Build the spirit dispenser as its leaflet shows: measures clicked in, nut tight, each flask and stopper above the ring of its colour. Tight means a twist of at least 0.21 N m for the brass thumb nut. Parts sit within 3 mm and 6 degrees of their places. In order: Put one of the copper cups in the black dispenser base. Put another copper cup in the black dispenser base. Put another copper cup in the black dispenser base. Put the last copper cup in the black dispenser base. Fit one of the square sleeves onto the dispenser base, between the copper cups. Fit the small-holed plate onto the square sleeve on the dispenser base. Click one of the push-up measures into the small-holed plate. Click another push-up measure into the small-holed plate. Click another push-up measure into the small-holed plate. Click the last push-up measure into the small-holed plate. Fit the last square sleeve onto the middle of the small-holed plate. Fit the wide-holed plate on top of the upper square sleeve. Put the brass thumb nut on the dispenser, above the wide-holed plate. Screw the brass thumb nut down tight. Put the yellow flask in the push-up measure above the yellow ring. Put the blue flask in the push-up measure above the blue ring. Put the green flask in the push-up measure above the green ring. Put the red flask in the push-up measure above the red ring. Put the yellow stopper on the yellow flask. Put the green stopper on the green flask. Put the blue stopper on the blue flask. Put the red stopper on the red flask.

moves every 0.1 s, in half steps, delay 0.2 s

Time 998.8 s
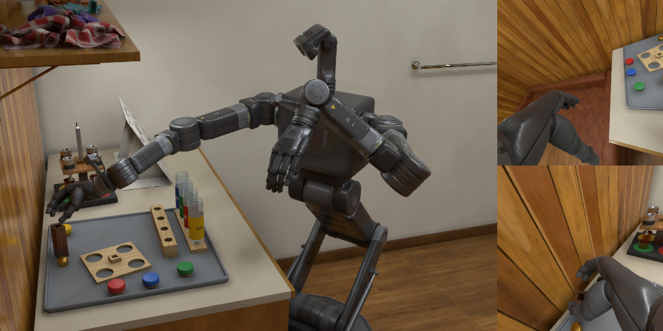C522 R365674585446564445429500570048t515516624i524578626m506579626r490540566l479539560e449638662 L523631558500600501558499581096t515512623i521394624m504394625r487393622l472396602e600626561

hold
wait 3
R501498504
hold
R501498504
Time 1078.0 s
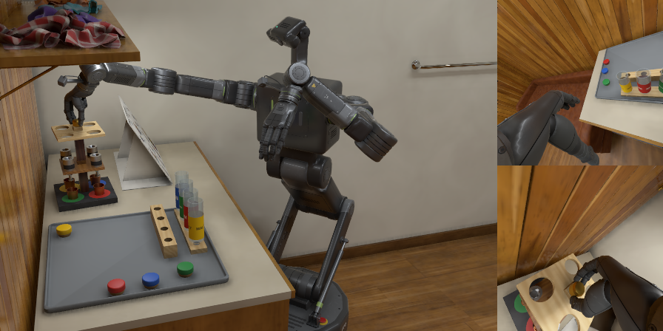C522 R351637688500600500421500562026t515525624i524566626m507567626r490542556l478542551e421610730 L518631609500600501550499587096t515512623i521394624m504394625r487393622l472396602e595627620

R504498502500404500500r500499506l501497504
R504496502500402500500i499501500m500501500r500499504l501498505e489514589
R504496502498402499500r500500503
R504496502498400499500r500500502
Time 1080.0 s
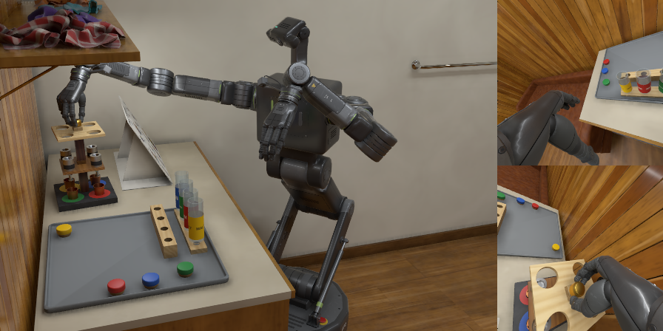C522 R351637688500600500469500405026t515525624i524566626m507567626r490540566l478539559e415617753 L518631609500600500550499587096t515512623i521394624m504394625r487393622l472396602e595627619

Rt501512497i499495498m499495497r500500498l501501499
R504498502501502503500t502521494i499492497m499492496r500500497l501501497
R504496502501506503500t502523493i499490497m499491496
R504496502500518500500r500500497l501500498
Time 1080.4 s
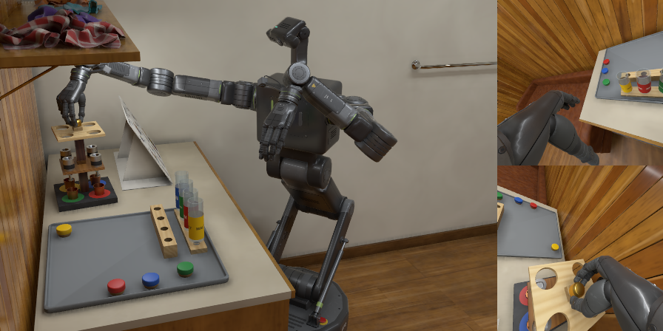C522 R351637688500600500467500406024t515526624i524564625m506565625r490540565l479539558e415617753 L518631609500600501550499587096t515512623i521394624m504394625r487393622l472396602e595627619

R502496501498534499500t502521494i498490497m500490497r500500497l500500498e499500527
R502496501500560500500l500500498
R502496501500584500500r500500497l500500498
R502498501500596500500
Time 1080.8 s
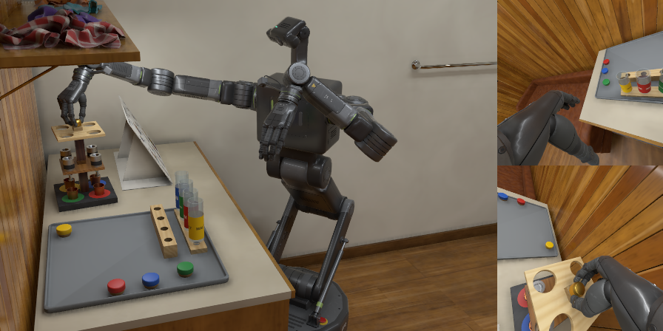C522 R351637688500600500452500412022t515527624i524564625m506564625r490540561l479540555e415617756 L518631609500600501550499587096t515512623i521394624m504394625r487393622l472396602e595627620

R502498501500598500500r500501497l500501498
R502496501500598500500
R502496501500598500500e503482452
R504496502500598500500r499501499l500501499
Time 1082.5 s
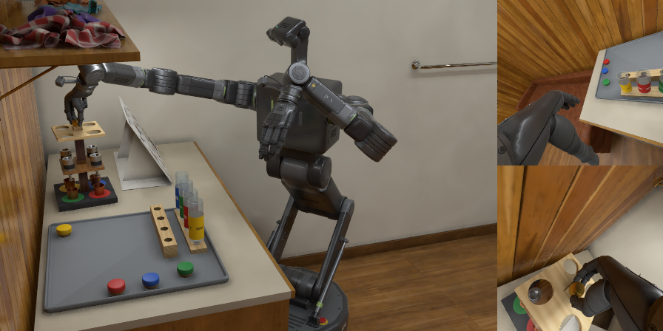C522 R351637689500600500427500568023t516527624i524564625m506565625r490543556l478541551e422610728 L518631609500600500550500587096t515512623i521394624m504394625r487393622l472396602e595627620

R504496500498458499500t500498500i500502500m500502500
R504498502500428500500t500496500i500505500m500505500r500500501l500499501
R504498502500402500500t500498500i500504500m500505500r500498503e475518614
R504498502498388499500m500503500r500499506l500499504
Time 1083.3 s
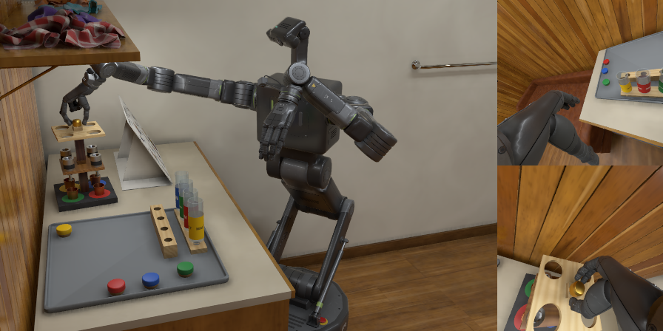C522 R352637689500600501401501488034t515522624i524571626m506572626r490540561l478540554e416615755 L518631609500600500550500587096t515512623i521394624m504394625r487393622l472396602e595627620

R502496501497392501500r500500502l500500502e501500494
R503494499497412501500r500500502
R503494499497434501500r500500502
R504498502500462500500r500500502
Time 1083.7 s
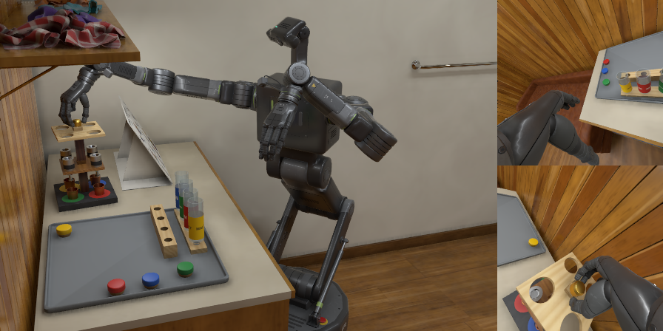C522 R352637689500600501438501421034t515522624i524571626m506572626r490540563l478539559e415618760 L518631609500600501550499587096t515512623i521394624m504394625r487393622l472396602e595627620

R502498501500484500500
hold
hold
hold
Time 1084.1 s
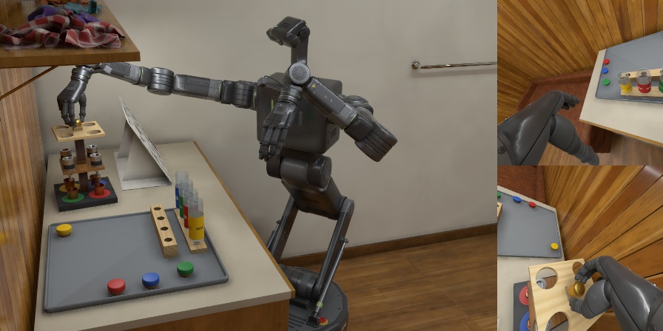C522 R351637689500600500466500406034t515522624i524571626m506572626r490540566l478539559e415616754 L518631609500600501550499587096t515512623i521394624m504394625r487393622l472396602e595627620

Rt500504500i500495500m500495500
R503496499500502500500t500505500i500494500m500494500
R503496499500504500500t500505500i500494500m500494500
Rt500501500i500494500m500494500
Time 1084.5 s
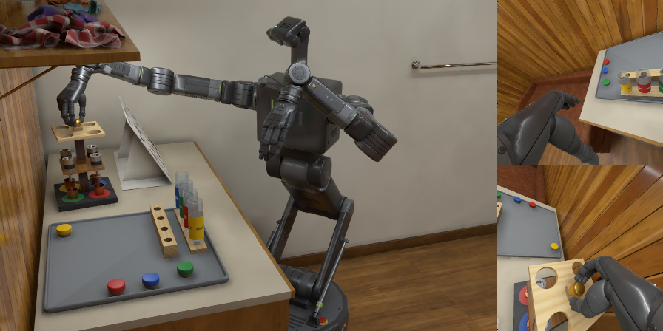C522 R351637689500600500466500406030t515524624i524569626m506569626r490540566l478539559e415616754 L518631609500600500550500587096t515512623i521394624m504394625r487393622l472396602e595627620

Rt500499500i500494500m500494500
R504498500500502500500t501508498i499496498m500496498r500500499
Rt502518495i498493497m499494496r500500497l501500497
R505498503500506500500t503525492i498491496m499492495
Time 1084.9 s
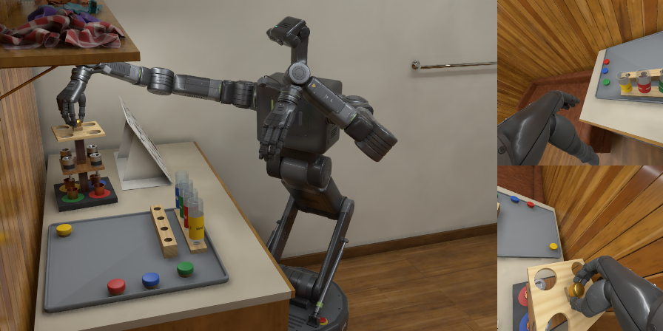C522 R351637688500600500464500407025t515524625i524564626m506564626r490540566l478539559e415616754 L518631609500600501550499587096t515512623i521394624m504394625r487393622l472396602e595627620

R504496502500518500500t502523493r500500497
R502496501500536500500m500490496r500500497l501500498
R502496501502562501500t502518496i499491498m500491497l501500498
R502496501502584501500t503518495r500500497l500500498
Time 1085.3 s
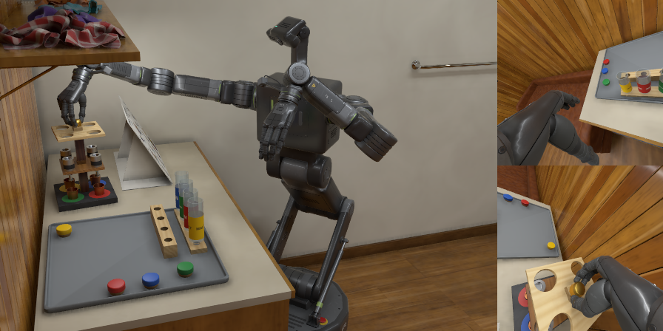C522 R351637688500600500456500410022t514527624i524564625m506565625r490540562l479539557e415617756 L518631609500600500550500587096t515512623i521394624m504394625r487393622l472396602e595627620

R502496501499594502500t503519495r500500497l500500498
R502496501499596502500t503521494i498490497m500489496l500500498e504488493
R504498502500598500500r500501498l500501498
R502496501500598500500m500490496
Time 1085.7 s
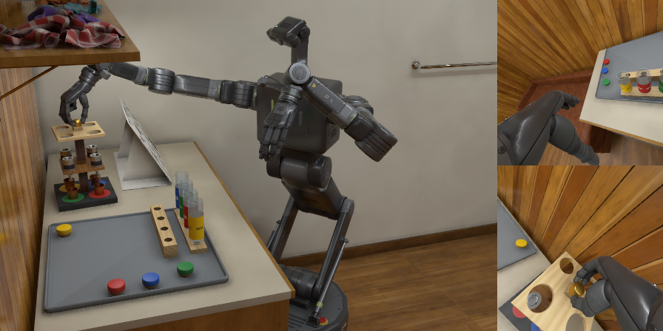C522 R351637688500600500415500447022t514527624i525564626m506565625r490540559l479539554e415618760 L518631609500600501550499587096t515512623i521394624m504394625r487393622l472396602e595627620

R502496501500598500500r499501498l500501499
R504496502500598500500
R504496502500598500500e518474398
R504496502500594500500r500502499l500501499
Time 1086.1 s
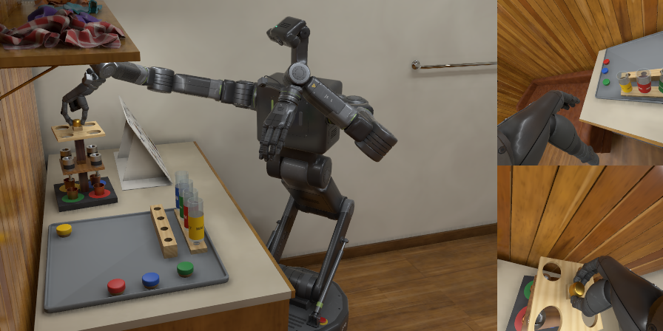C522 R351637688500600500401500512022t514527624i525564625m507565625r490541557l479541552e416614752 L518631609500600501550499587096t515512623i521394624m504394625r487393622l472396602e595627620

R504496502502576501500
R504496502502554501500
R505496503500528500500
hold
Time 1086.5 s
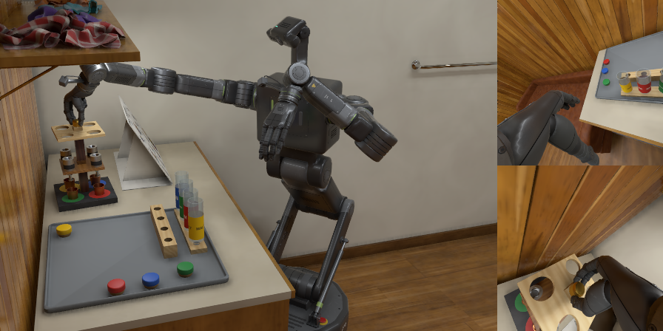C522 R351637689500600500424500565022t514527624i525563625m507565625r490543556l478542551e420610732 L518631609500600500550499587096t515512623i521394624m504394625r487393622l472396602e595627620

hold
R504496500t503516495i498492497m499493497
R504496500502498501500t501506499i499497499m500497499
R505496498502496501500t500499500i500501500m500501500
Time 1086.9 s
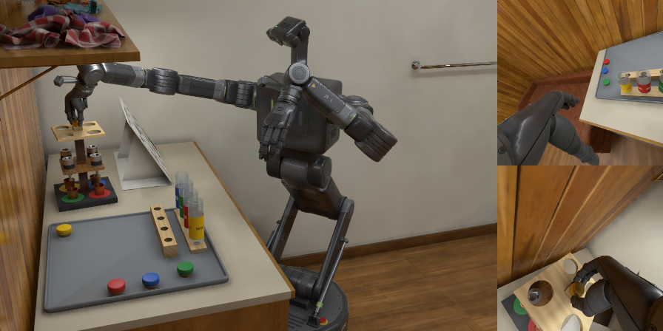C522 R351637689500600499430500571022t514527624i525563625m507565625r490543556l478542551e423609726 L518631609500600500550499587096t515512623i521394624m504394625r487393622l472396602e595627620

R506496501500494500500t500499500i500501500
R506496501500482500500t500498500i500502500m500502500
R504496500500464500500t500498500i500502500m500502500
R504498502500436500500t500495500i500506500m500505500r500499501l500499501
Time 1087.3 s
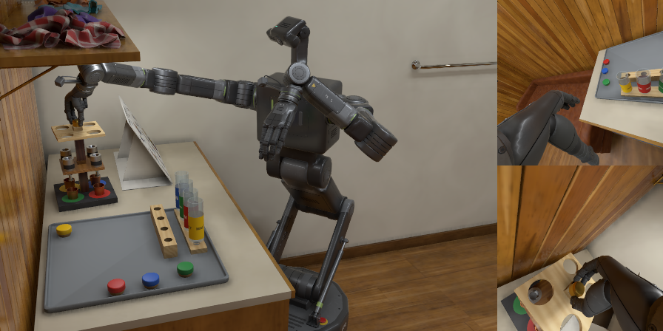C522 R351637689500600500427500569026t514525624i525566626m506567626r490543556l478542551e423609727 L518631609500600500550500587096t515512623i521394624m504394625r487393622l472396602e595627620

R504498502498414499500t500497500i499505500r500497503e472514608
R503498504498402499500t501499500i499503500m500502500r500498506l501498505
R504496502498400499500r500499504l501499504
R504498502500400500500r500500503l501498504
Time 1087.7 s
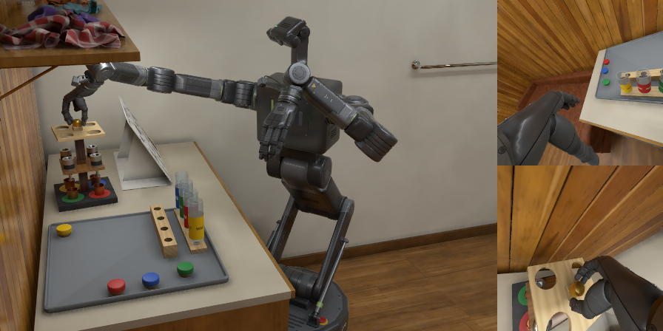C522 R352637688500600500404500529035t514522624i524572626m506571626r490541558l478541552e417612743 L518631609500600501550499587096t515512623i521394624m504394625r487393622l472396602e595627620

R503498499500400500500r500500502l501499503
R502496501498398499500r500500502
R502496501498398499500r500500502l500500502
R501496503497398501500r500500502e501502503
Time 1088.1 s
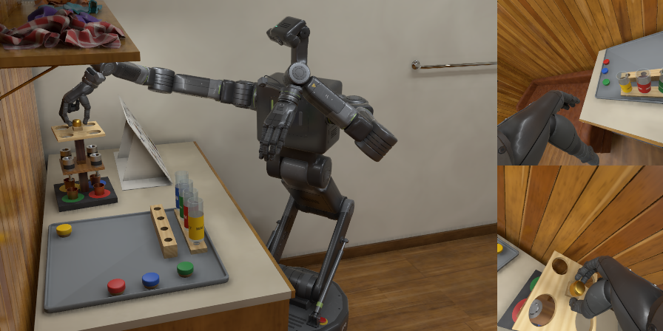C522 R352637688500600501412501453034t515522624i524572626m506571626r490540563l479538558e415617760 L518631609500600501550499587096t515512623i521394624m504394625r487393622l472396602e595627620

R502496501497402501500r500500502
R502494501497422501500r500500502l500501501
R503498499498444499500
R504498500500472500500
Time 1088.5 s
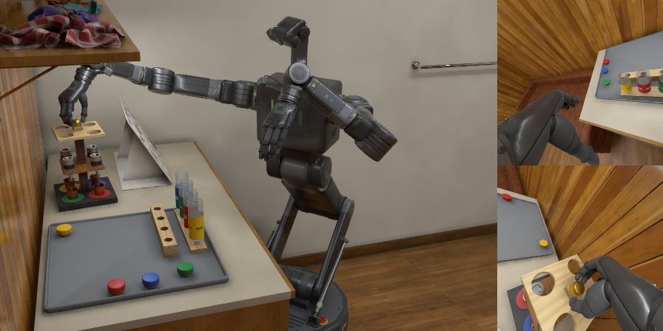C522 R351637689500600500458500409034t515522624i524572626m506571626r490540565l479539559e415617757 L518631609500600500550500587096t515512623i521394624m504394625r487393622l472396602e595627620

hold
hold
hold
hold
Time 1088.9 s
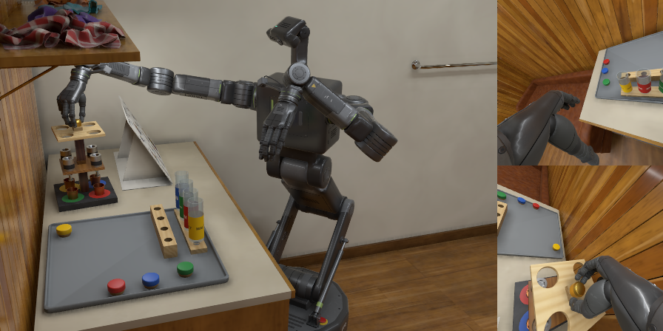C522 R352637689500600500469500405034t515522624i524572626m506571626r490540566l479539559e415616754 L518631609500600501550499587096t515512623i521394624m504394625r487393622l472396602e595627620

R501496498t500505500i500494500m500494500
R502496496
R504496497500502500500t500505500i500494500m500494500
Rt500499500i500494500m500494500
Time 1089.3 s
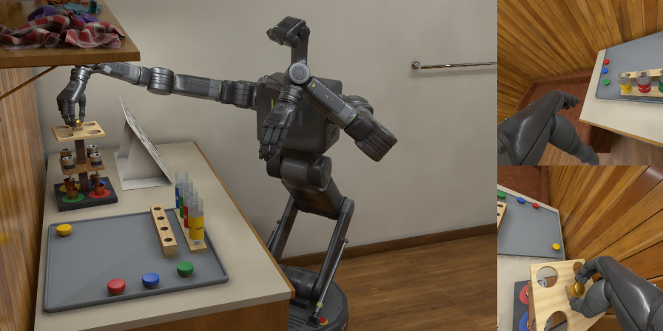C522 R351637689500600500469500405029t515525624i524569626m506568626r490540566l479539559e415616753 L518631609500600500550500587096t515512623i521394624m504394625r487393622l472396602e595627620

R504498502500504500500i500494500m500499500
Rt500503499i500498499m500498499
Rt501512497i499496498m500495497r500500499l500500499
R504496502499504502500t502520495i498493497m500491496r500500497l500500497
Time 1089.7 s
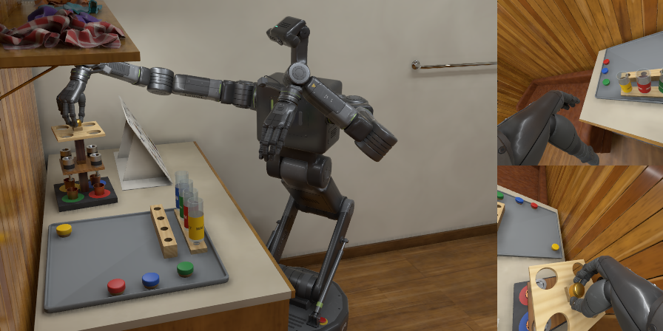C522 R351637688500600500467500406025t515524625i524563626m506565626r490540566l479539559e415616753 L518631609500600501550499587096t515512623i521394624m504394625r487393622l472396602e595627620

R504496502499518502500t502517496l501500497
R504496502500538500500i499493498r500500497
R502496501500564500500m499492497r500500497l501501498
R502496501500586500500l501500498
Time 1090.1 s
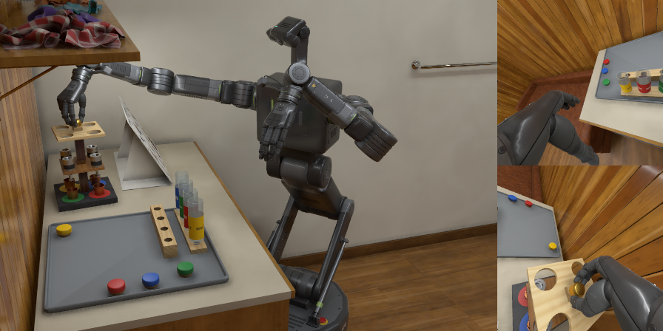C522 R351637688500600500460500409022t515527624i524563625m507565625r490540563l479539557e415617755 L518631609500600500550499587096t515512623i521394624m504394625r487393622l472396602e595627620

R504496502500598500500t502516496i499492498m499491497r500500497l500500498e503494515
R504498502500602500500t502518495i498491498r500500497l500500498
R502498501500602500500t502520494i498489497m500489496l500500498
R502496501500604500500t502521493r500501497l500501498
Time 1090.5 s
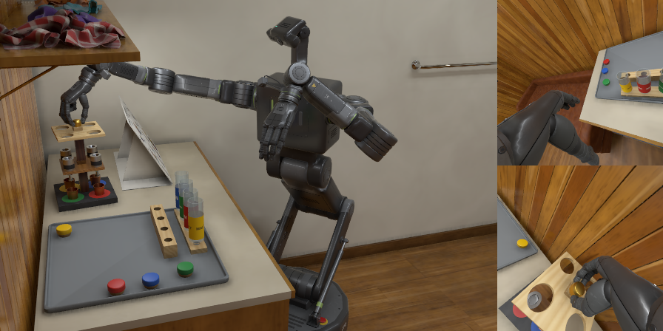C522 R351637688500600500416500446022t515527624i524564626m506565625r490540560l479540554e415617761 L518631609500600501550499587096t515512623i521394624m504394625r487393622l472396602e595627620

R502496501500604500500i498489496e509478428
R504496502500602500500l500501499
R504496502502600501500t502515496i498493497m500492497r499501499l500501499
R504496502502596501500i498493498
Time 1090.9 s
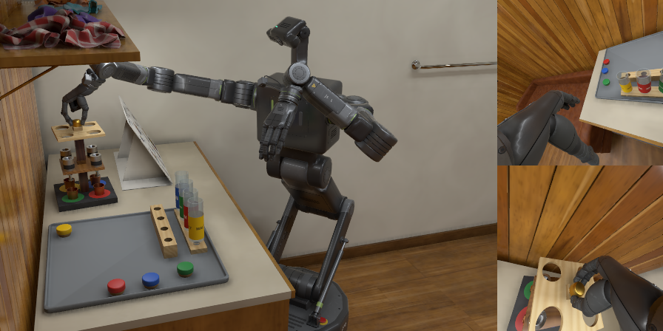C522 R351637688500600499403500522021t514527624i524563625m506564625r490541557l479541552e417613747 L518631609500600501550499587096t515512623i521394624m504394625r487393622l472396602e595627620

R505496503502578501500r500502499
R505496503500556500500
R504496502500530500500t503516496i499492498
R504496502500512500500t503519495i499491497m499491497
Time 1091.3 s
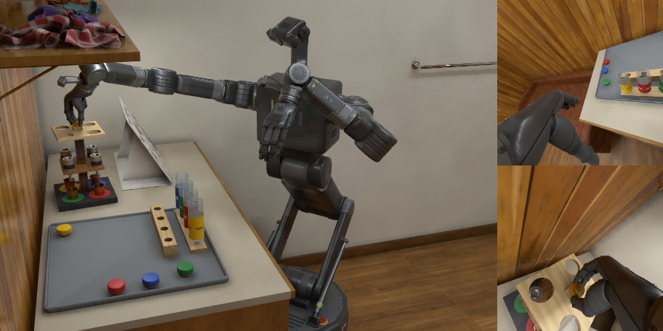C522 R351637689500600500426500568022t515527624i524564625m507564625r490542556l478542551e421610731 L518631609500600501550499587096t515512623i521394624m504394625r487393622l472396602e595627620

Rt502517495
Rt502515496i498492498m499492497
Ri498493498
Rt501509498i499496499m500496498
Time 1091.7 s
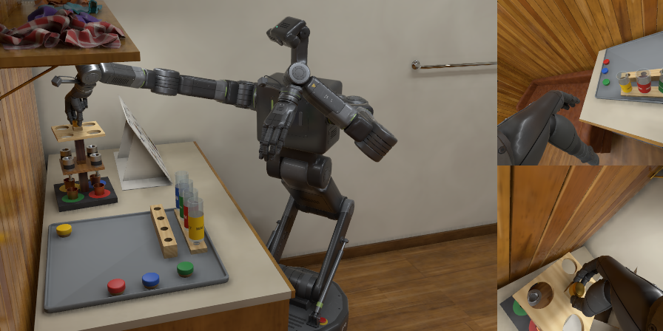C522 R351637689500600500433500574021t515527624i524563625m506564626r490543556l478542551e425609722 L518631609500600500550500587096t515512623i521394624m504394625r487393622l472396602e595627620

R506496501t500501500i500499500m500499500
R507496499499498502500t500499500i501501500m500501500
R507496499500496500500t500499500i500501500m500501500
R504498500500488500500t500498500i500501500m500502500
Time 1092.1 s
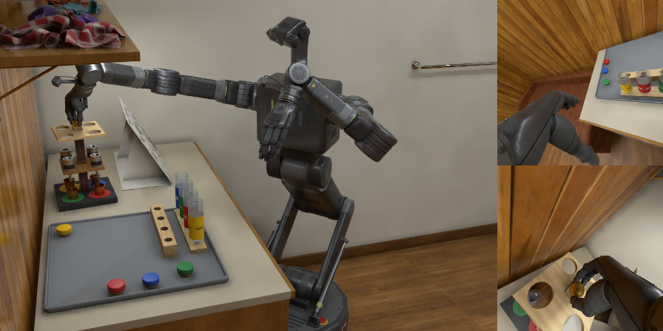C522 R351637689500600500433500574024t515526625i524564626m506565626r490543556l478542551e425609722 L518631609500600500550500587096t515512623i521394624m504394625r487393622l472396602e595627620

R504498500500472500500t500497500i500502500m500502500
R504498502500448500500t500496500i500506499m500506499r500498502l500499502e467510587
R503498504500420500500t500498500i499506499m501506499r500498506l501497503
R504498505498402499500m501504500r500500505l500498505
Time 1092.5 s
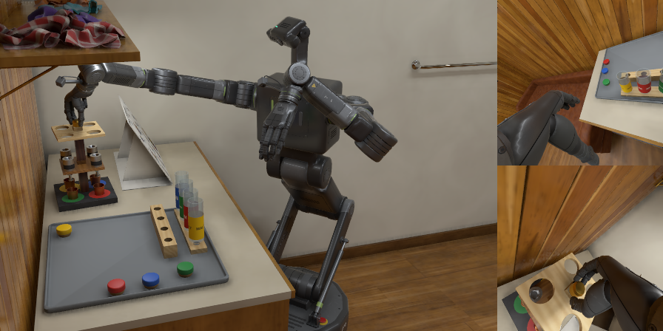C522 R351637688500600500423500564029t515524624i525567626m506568626r490543556l478542551e422610728 L518631609500600501550499587096t515512623i521394624m504394625r487393622l472396602e595627620

R504496505498390499500i499501500m501500500r500499503l500499503e477522610
R504496502498386499500m500499500r500500502l500500502
R503496499500382500500l501500502
R503498499500384500500r499501503
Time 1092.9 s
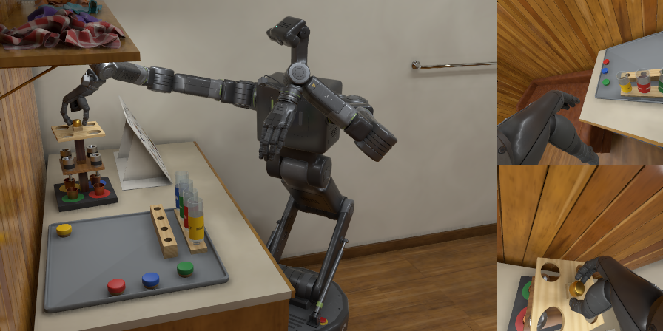C522 R352637689500600500400500502035t514522624i524572625m507572625r491541561l478539556e416614750 L518631609500600501550500587096t515512623i521394624m504394625r487393622l472396602e595627620

R502496501498386499500r499500502l500500502
R501494503496394500500r500500502l500500502e500502500
R502496501497414501500
R503494499497438501500r500499501
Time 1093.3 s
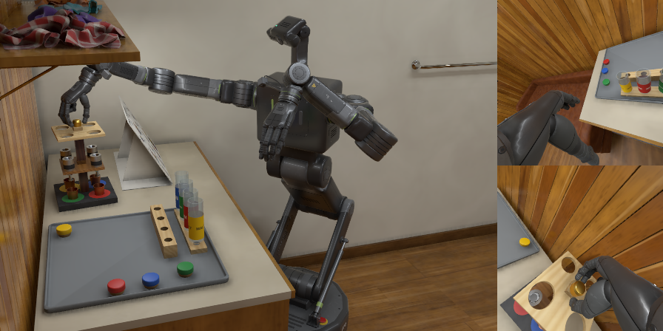C522 R352637689500600501428501430035t514522624i523572625m506572625r490541564l479539558e415617761 L518631609500600501550499587096t515512623i521394624m504394625r487393622l472396602e595627620

R503496499497468501500r500499501
hold
R504498502500498500500
hold
